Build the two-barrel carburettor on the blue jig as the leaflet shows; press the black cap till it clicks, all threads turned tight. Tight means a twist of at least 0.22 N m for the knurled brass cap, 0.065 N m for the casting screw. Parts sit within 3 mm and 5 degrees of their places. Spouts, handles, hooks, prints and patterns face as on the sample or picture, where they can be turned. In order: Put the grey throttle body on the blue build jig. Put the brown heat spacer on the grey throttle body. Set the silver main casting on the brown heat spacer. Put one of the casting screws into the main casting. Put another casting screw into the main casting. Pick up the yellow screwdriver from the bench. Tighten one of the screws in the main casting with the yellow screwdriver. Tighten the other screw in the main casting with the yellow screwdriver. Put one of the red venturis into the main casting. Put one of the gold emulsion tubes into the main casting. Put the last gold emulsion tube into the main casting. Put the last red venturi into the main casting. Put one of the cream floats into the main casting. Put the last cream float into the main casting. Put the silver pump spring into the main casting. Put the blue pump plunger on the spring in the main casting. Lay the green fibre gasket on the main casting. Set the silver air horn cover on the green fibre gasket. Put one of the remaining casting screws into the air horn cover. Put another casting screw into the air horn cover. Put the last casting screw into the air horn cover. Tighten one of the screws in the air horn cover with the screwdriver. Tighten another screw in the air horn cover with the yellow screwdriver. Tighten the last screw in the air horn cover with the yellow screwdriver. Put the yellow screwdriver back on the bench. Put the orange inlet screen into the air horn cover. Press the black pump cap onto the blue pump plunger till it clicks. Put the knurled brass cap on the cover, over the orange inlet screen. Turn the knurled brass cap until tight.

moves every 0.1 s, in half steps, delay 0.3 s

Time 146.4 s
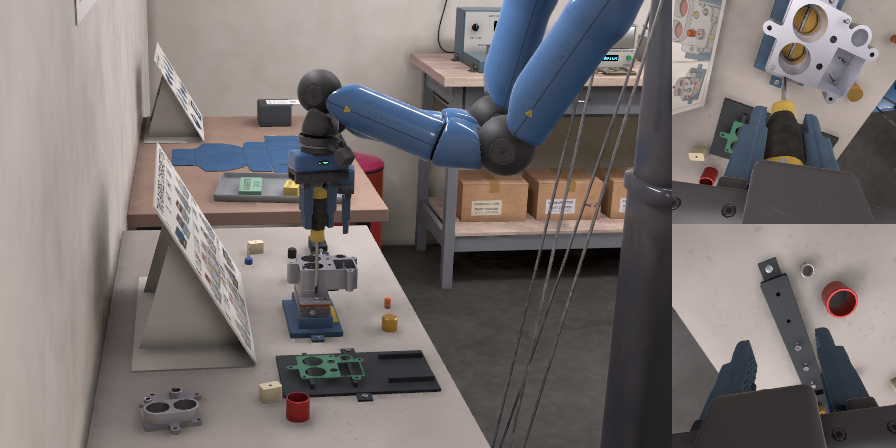C517 R498658753501600500400501507052e577597760 L497631687500600500594500533029e573589667

R476512502500504502500
R486506501
R492504499
R494504498
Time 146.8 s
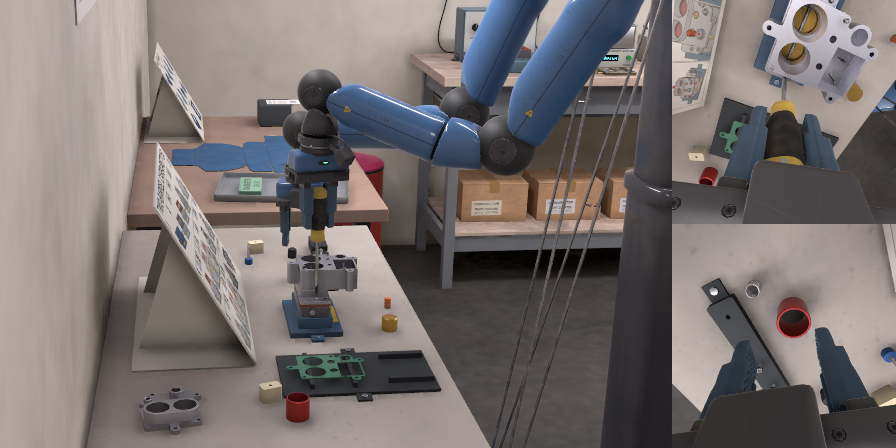C517 R488663754500600500401500512052e568594760 L497631687500600500594500533029e573589667

hold
hold
hold
R502524502
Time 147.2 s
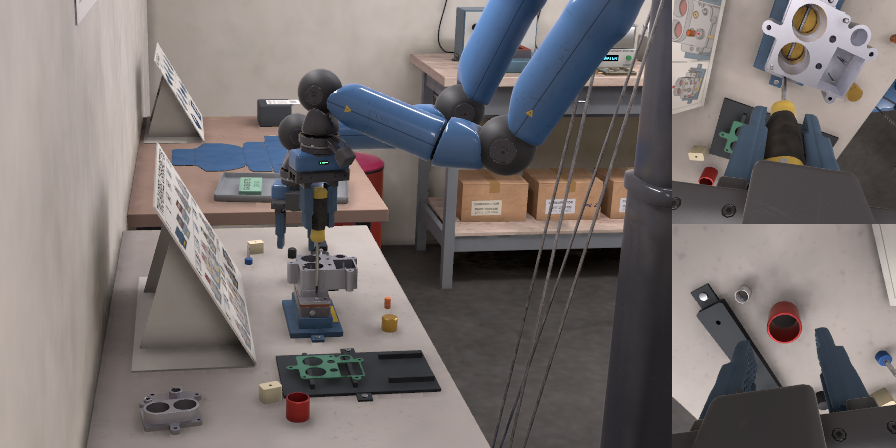C517 R486664754500600500401500513052e565593760 L497631687500600500594500533029e573589667

R500550502
R500552500
R500538500
R500522500
hold
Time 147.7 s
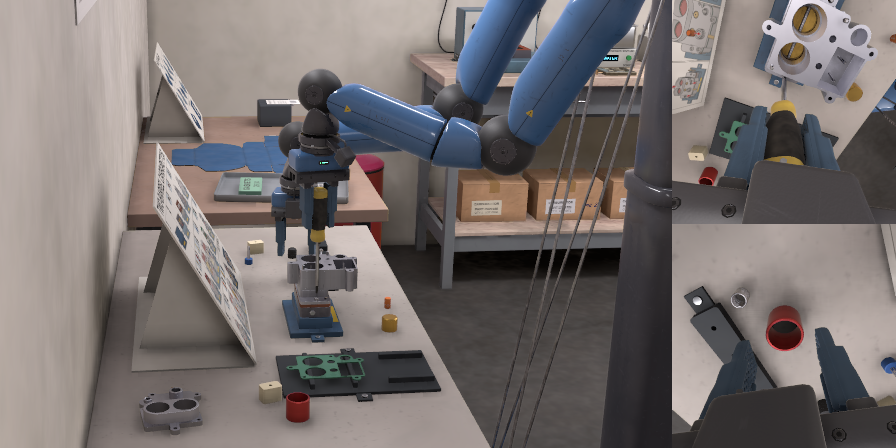C517 R486671754500600500401500513052e563592760 L497631687500600500594500533029e573589667

hold
R502498500500500500496
hold
hold
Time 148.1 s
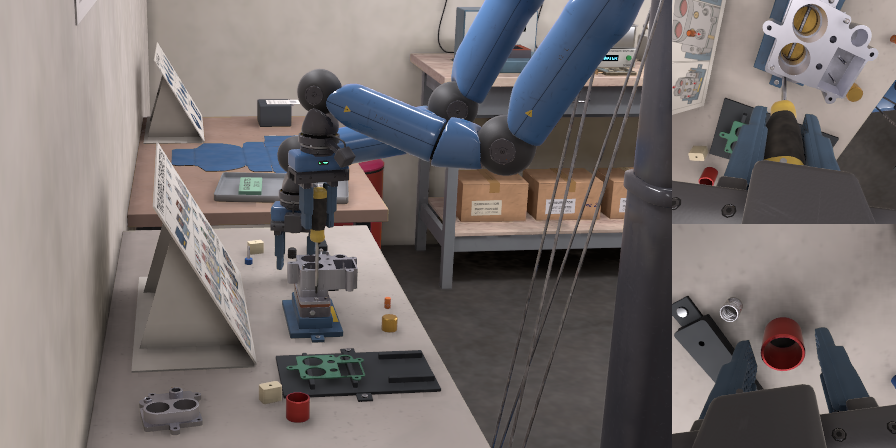C517 R486675754500600500401500513052e562592759 L497631687500600500594500533029e573589667

hold
hold
R500500500500500500496
hold
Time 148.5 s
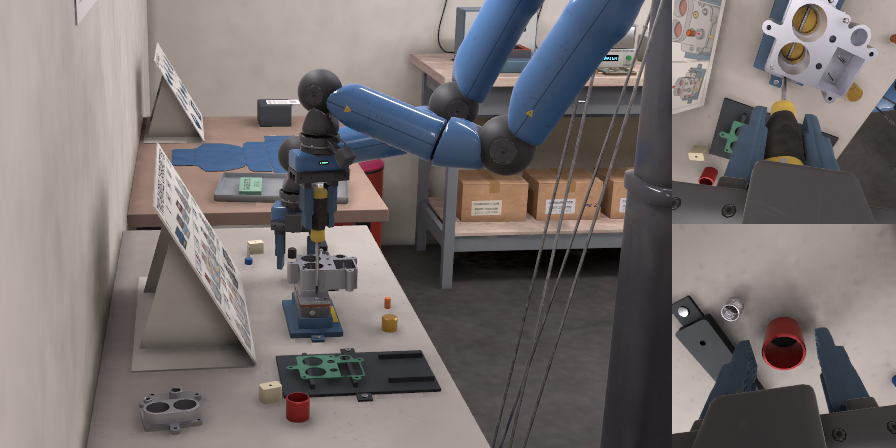C517 R486675754500600500401500513049e562592759 L497631687500600500594500533029e573589667

R500500500500500500496
hold
R500498500500500500496
hold
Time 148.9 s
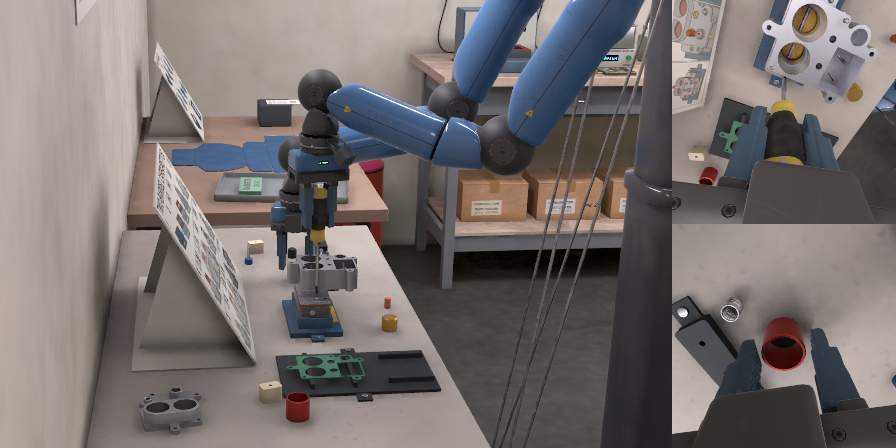C517 R486675754500600500401500513040e562592759 L497631687500600500594500533029e573589667

R502500500500500500496
R502500500
R502500500500500500496
hold
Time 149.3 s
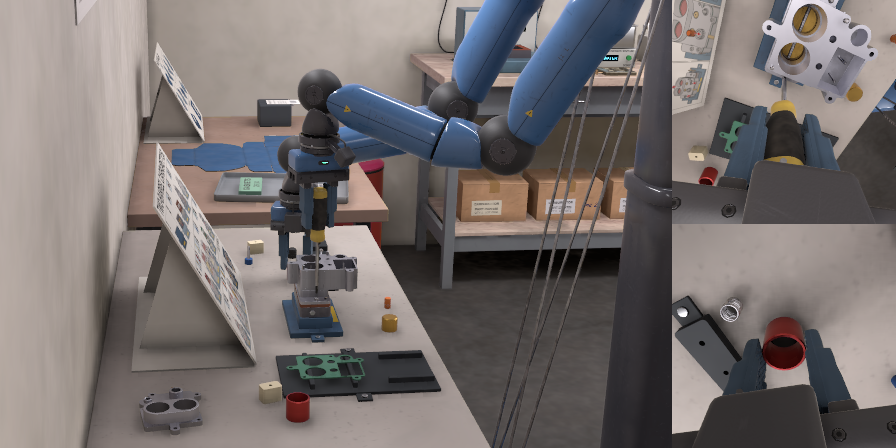C517 R486675754500600500401500513035e562592759 L497631687500600500594500533029e573589667

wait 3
R500490500 L518490497
R502476498500504500500 L542484493
R503444490500516500500 L575500488
R506416477500532500500 L601522484
